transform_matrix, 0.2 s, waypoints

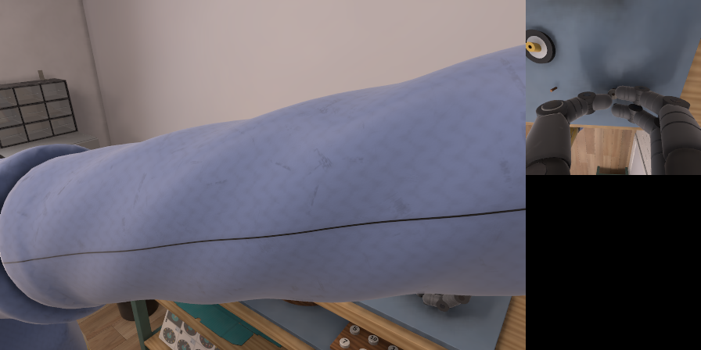R 624 -532 28, -1 1 -100, -1 -100 -1, 1, tips 0 -14 158, 15 12 160, -15 8 159. Base. Camera 29 -657 506, 69 61 -39, 65 -76 -3
matrix: 1.000 -0.014 -0.006 0.624 -0.014 -1.000 0.007 -0.532 -0.006 -0.007 -1.000 0.028; gripper: 0.001; thumb: 0.000 -0.014 0.158; index: 0.015 0.012 0.160; middle: -0.015 0.008 0.159
base: 0.000 0.000 0.000

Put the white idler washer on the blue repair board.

matrix: 1.000 -0.014 -0.006 0.623 -0.014 -1.000 0.007 -0.532 -0.006 -0.007 -1.000 0.027; gripper: 0.000; thumb: 0.000 -0.012 0.157; index: 0.015 0.010 0.159
